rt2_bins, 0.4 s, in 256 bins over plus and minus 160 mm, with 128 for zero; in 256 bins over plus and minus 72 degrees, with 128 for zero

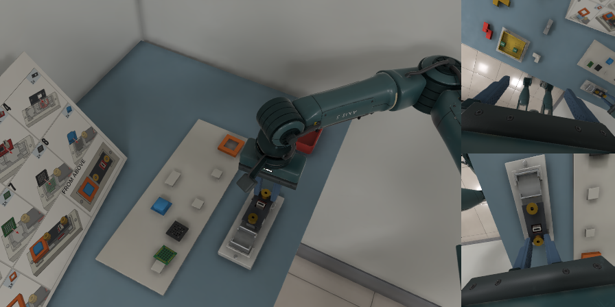R 390 -368 56, 0 1 -100, 98 -18 0, 24. L 507 88 329, 0 0 -100, 0 -100 0, 110. Base. Camera 393 62 739, 10 -59 -80, -98 -22 4

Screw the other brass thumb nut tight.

0 128 128 128 128 127 212 198 128 128 128 128 128 128 0 128 128 128
